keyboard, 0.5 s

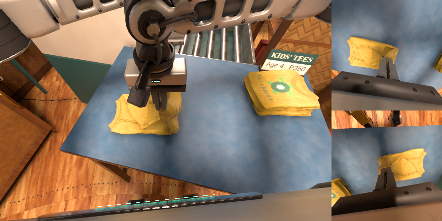R -12 305 216, 5 100 0, -100 5 2, 4. L -6 304 366, 5 100 0, 100 -5 -1, 4. Base. Head -5 57. Camera 478, 0 84 54, 100 0 0

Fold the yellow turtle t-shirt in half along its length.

R> a41 f12 w1 l1 x4 L> a42 f12 w1 l2 x4
